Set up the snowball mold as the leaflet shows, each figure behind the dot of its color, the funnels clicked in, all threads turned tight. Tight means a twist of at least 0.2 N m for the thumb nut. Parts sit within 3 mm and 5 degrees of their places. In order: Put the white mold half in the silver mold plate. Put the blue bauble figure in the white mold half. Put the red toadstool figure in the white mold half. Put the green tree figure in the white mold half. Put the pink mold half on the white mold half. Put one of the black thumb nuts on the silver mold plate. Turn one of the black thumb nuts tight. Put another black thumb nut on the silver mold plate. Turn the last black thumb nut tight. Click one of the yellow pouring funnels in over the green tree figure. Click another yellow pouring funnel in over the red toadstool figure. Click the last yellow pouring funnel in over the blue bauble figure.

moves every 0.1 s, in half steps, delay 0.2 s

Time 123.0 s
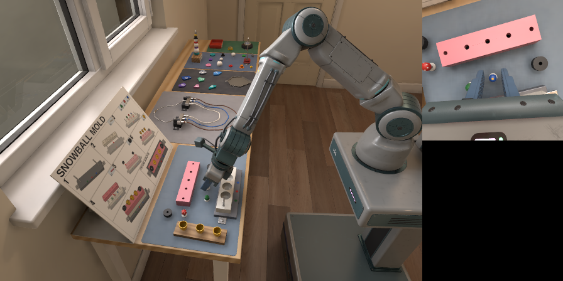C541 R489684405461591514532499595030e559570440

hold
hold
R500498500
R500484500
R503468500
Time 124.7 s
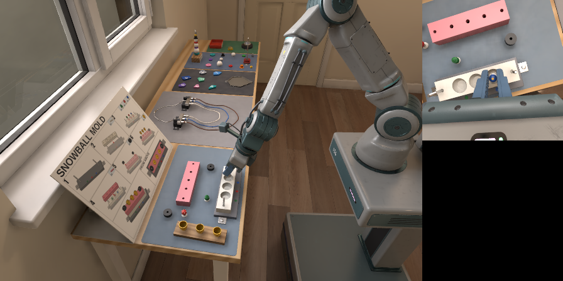C541 R507674409461591515534500594014e573556442

R500502500
R500510500
R498520501499500498500
R498522501
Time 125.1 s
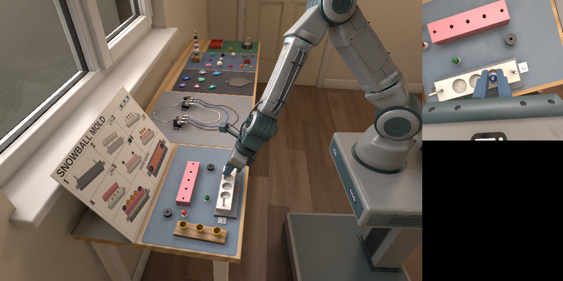C541 R507674409461591515534500594014e573556442

R500518500
R502510499
R500506500
hold
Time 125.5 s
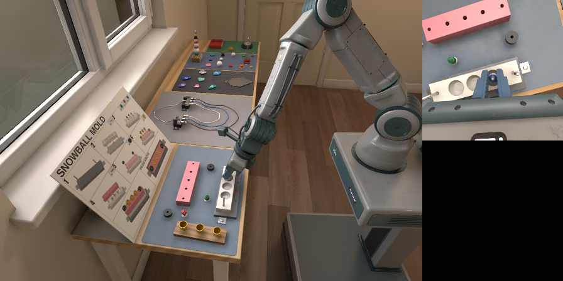C541 R507678409461591514534500594014e570558442

R500500500500500500510
hold
R500500500
hold
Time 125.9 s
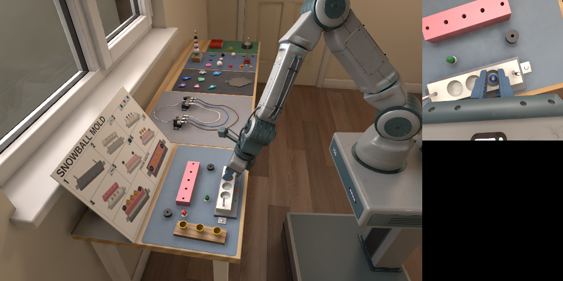C541 R507678409461591514534500594024e570558442

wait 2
R500482500
R496466495
R479460479
R454468459501498502503
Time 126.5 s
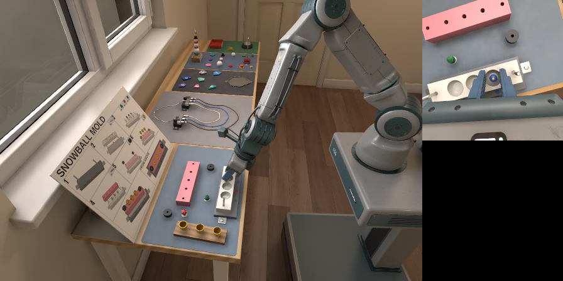C541 R506676409461591514534500594024e572556441

R435482441501494502500
R429492433501494502503e450542480
R424496430501496502500
R424500430500496503500
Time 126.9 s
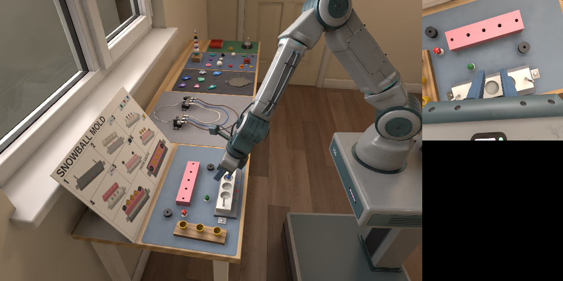C541 R496670400460591514532499595029e566561437

R424506430500494503500
R428514434
R440526448500496503500
R458536461500496503500
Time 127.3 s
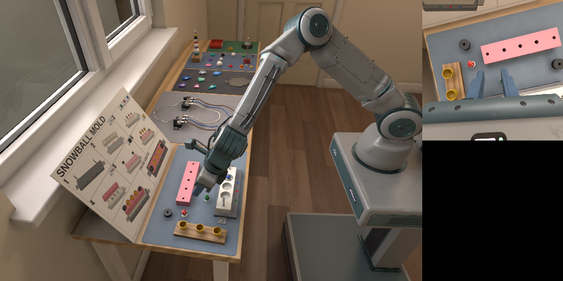C541 R479671385459590513529499596029e554573429

R478534481
R494526495
R500512500
hold
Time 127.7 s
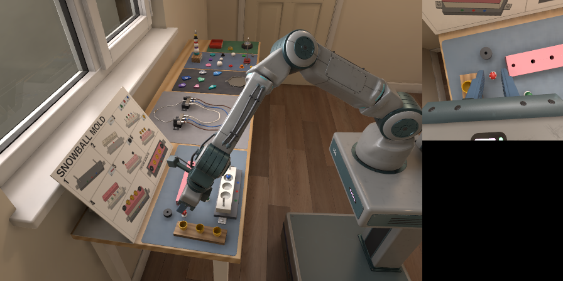C541 R472678378458590512527499596029e549580424

hold
hold
R500506503
R498514501
R498516501
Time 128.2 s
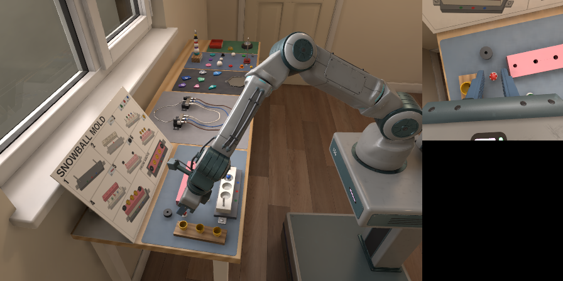C541 R472679378458590512527500596029e549581424

R500514500501500502500e494512502
R500512500e494510502
R500510500
R500506500
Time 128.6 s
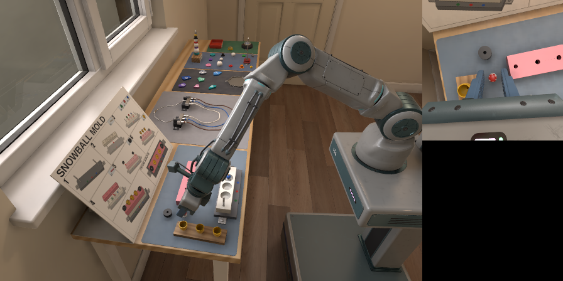C541 R472683378457590512527499596029e548583424

hold
hold
hold
R500500500500500500484
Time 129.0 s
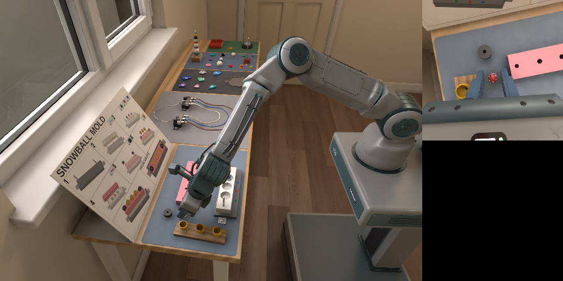C541 R472684378457590513527499596029e548583424

hold
hold
hold
R500490500
R500476500
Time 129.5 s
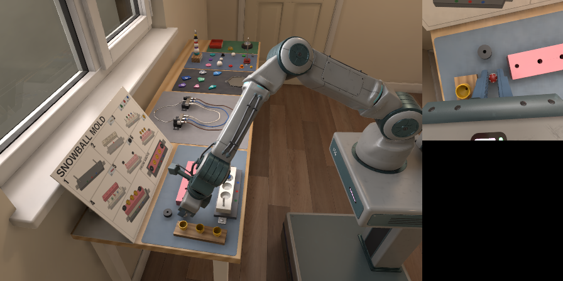C541 R472684378457590513527499596015e548583424

R508460504
R520448513
R539448525
R559462538
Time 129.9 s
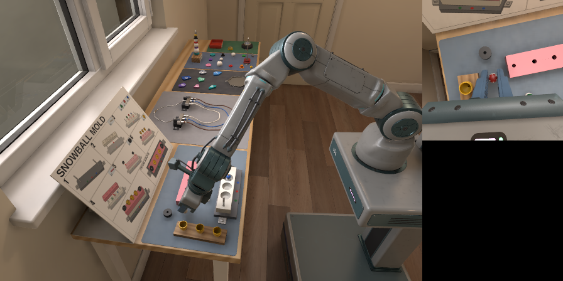C541 R473676379457589513527499596015e551578426

R571478547
R576488550e548448537
R577496552499502498500
R577500552
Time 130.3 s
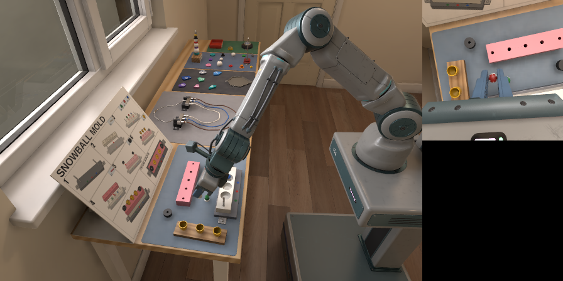C541 R490670390457589512527500596015e561565433

R571504547
R560506540
R542512529
R520518513
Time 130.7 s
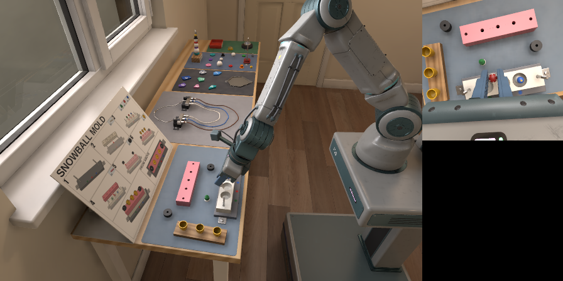C541 R503670398457590512527500596015e571556437

R504518502
hold
hold
hold
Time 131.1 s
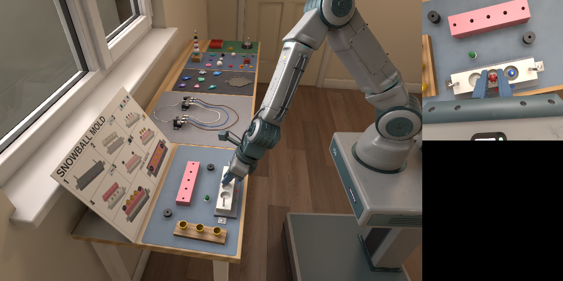C541 R505674400458590512528500596015e571556437

hold
R500510500
R498522501
R497524500
R498518501
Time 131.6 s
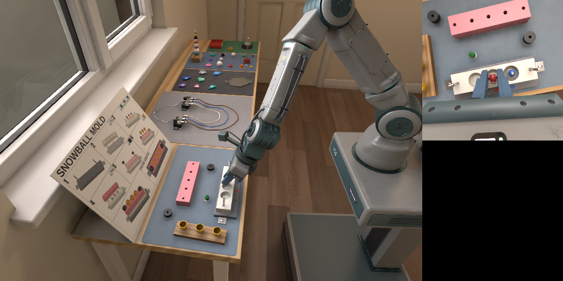C541 R505675400458590512527500596015e569558437

R500510500
R502506499e494508505
hold
R501500502500500500509
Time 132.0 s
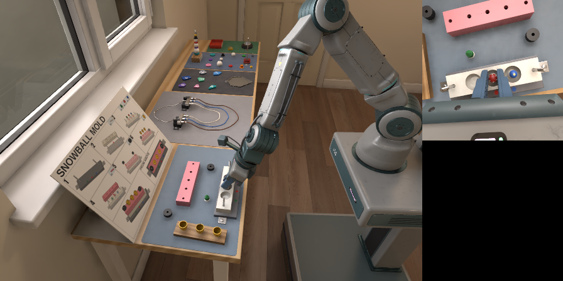C541 R505678400458590512528500596015e567560437

hold
R498500501
hold
R500500500
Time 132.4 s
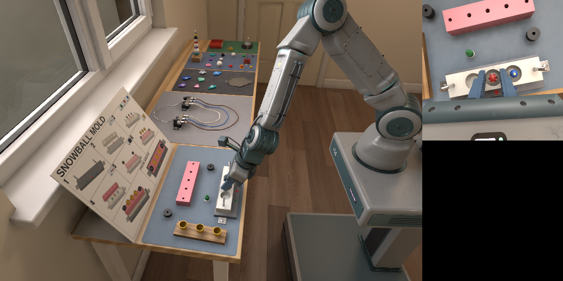C541 R505679400458590512527500596024e567560437

hold
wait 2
R500482500
R496468498500500500503
R480470490
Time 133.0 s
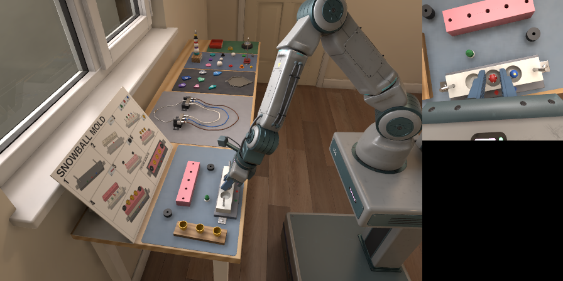C541 R505677400458590512527500596024e568559437

R458486481500498497503
R441498472
R437502470500496497500
R449510476
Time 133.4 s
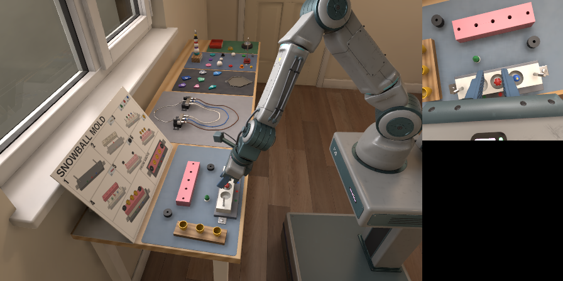C541 R499673397459590512527499596030e566561436

R465520484500498500500
R481524492e480526500
R495522496
R500512500
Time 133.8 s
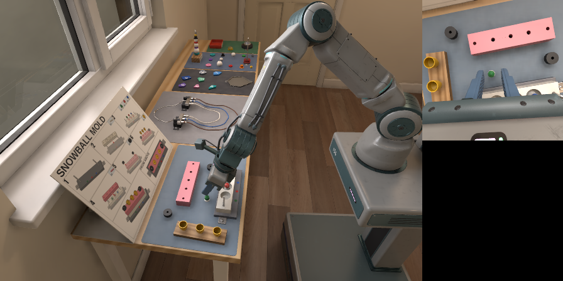C541 R489676392460591512525499597030e559568435

hold
hold
hold
R500510500
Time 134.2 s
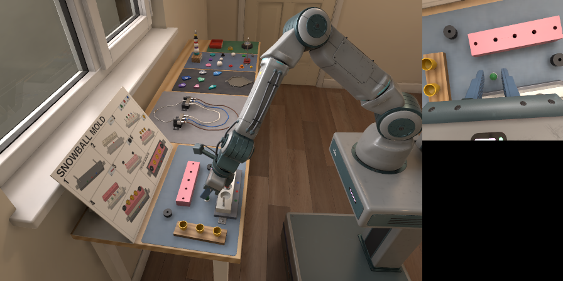C541 R489679392459591512525499597030e559569435

R500518500
R498522501
R501520502
R501514502
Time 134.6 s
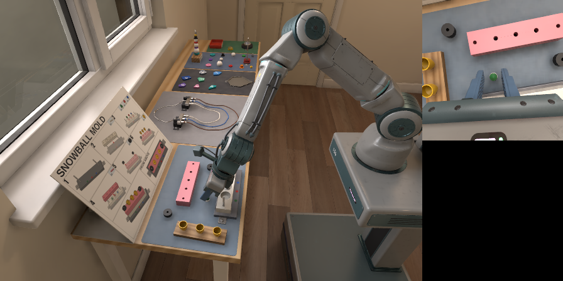C541 R489682392459591511525499597030e557570434

hold
hold
hold
R500498500499500498482
hold
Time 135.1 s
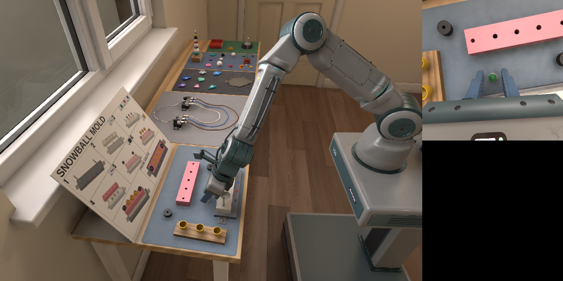C541 R489684393459591511525499597030e557571434

R500500500
R500500500500498500497
R500492500
R500478500
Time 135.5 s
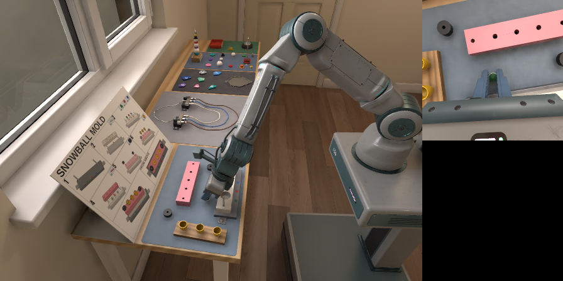C541 R489683392460591511525499597013e557571434

R504460499500500500508
R510446497
R526448495500498500500
R552462493500496500500e538458504
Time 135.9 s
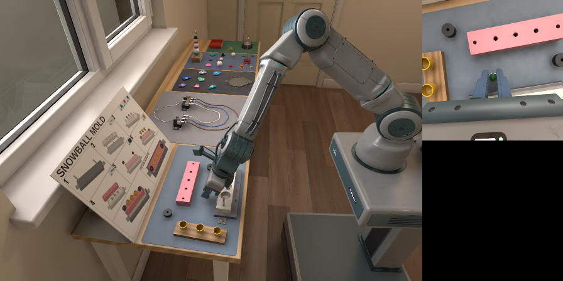C541 R489677392460591511524499597013e561566435

R564480492500496500500e536462501
R560496492500496500500e526472495
R539510495e511488494
R519520498e496504495
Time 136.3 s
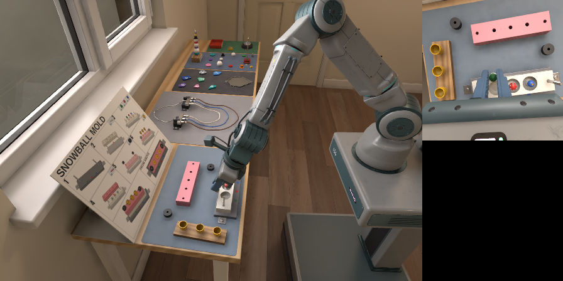C541 R500670391459591509521499598013e568558435

R504518499
hold
hold
R500500500
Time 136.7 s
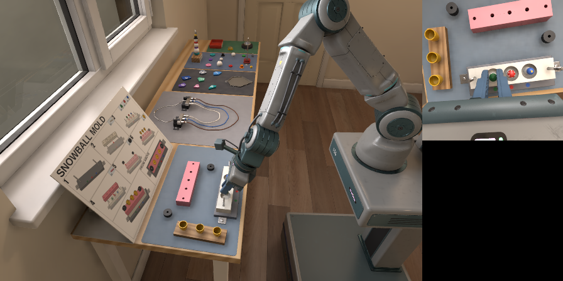C541 R504674390459591509521499598013e567559434

hold
R500506500
R498516501
R498522501
R498520501
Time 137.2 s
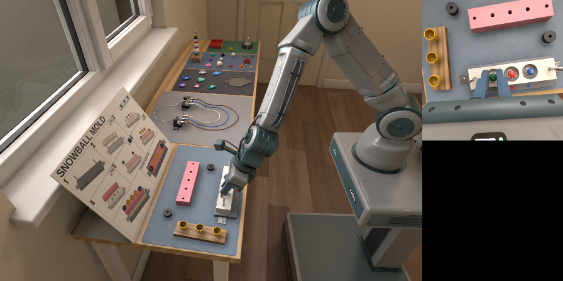C541 R504674390459591509521499598013e566560434

R500514500
R500510500
hold
hold
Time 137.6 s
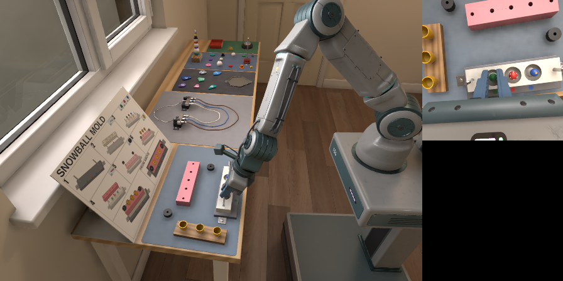C541 R503678390459591509521499598013e564562434

R500500500500500500510
hold
hold
R500500500
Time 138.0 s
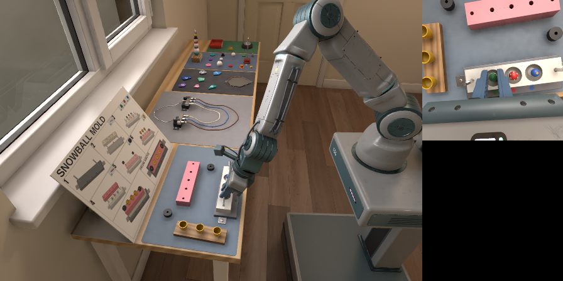C541 R503679390459591509521499598024e564562434

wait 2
R500482500
R498468501500502500505
R490472507499514496500
R482488516498528491504
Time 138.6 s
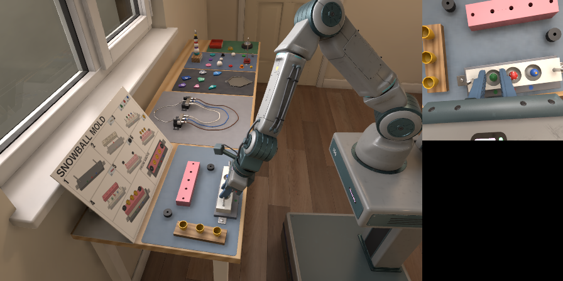C541 R503675390459591509522500598029e566560434

R476498518497536490500
R476498518496538491505
R478500517496536491500e479524509
R476500518496536491505
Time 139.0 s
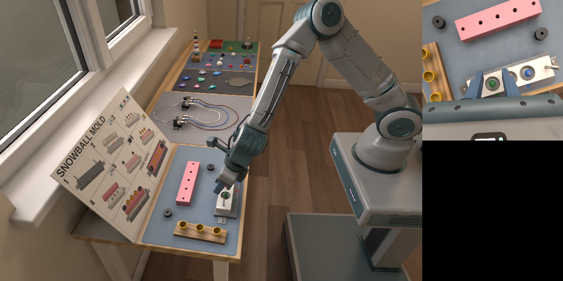C541 R499674394468593516544499590038e564563434

R476500518494536492500
R476500515492536493504
R478500517492536493500
R475500517492536493505
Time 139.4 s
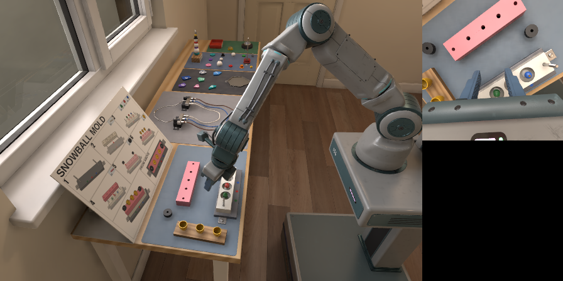C541 R494674398479596519567500575047e560568435

R476500515492536493500
R476500515492538493504
R476502515491538494500
R475502514491536494504
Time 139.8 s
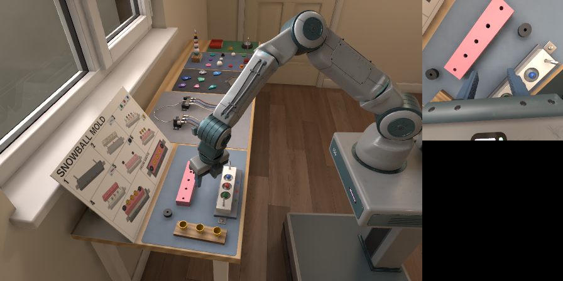C541 R489674401489598518585500553056e556572436

R475502514491536494500
R475500514490536497500
R474502515490536497500
R474502515489536498500e487526512
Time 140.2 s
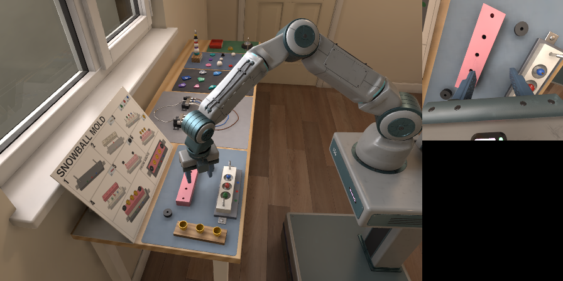C541 R483674404497599513596499528060e553577437

R474506512490536500500e488526514
R475506514490536500500
R477510513490536500500
R478516511490534500500
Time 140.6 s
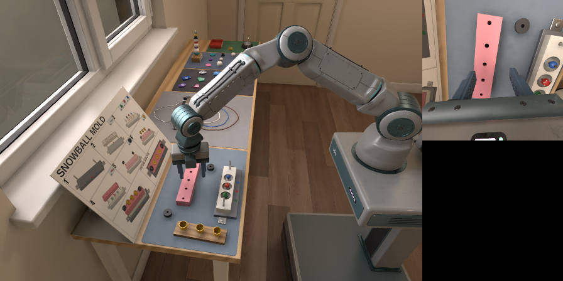C541 R478675407500600506600500501060e551582439

R488520507493520500500
R496520501
R502512499
R502504499500500500500
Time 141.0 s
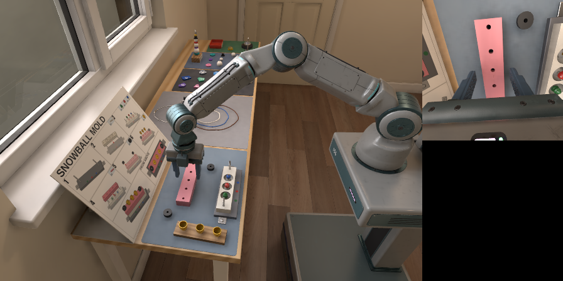C541 R475679408500600500599500485060e549586441

hold
R500500500
R500502500
R500514500
R500526500
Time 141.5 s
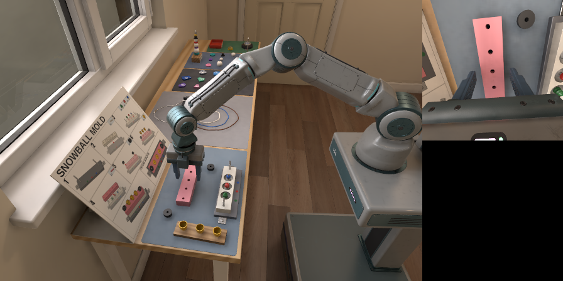C541 R475680408500600500599500485060e549586441

R498532501
R500530503501500502500
R501518502
hold
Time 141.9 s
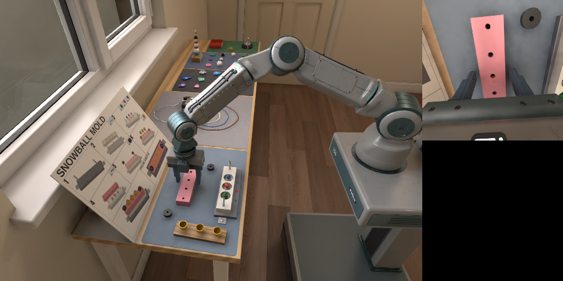C541 R475686409500600501599500485060e548589440

hold
hold
R500500500500500500473
hold
hold
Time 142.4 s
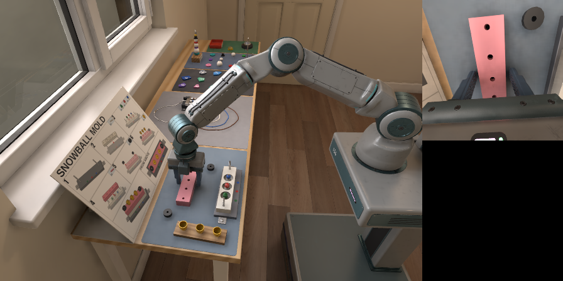C541 R475686409500600501599500485052e547589440

hold
R500498500
R500484500
R500466500
R504444499
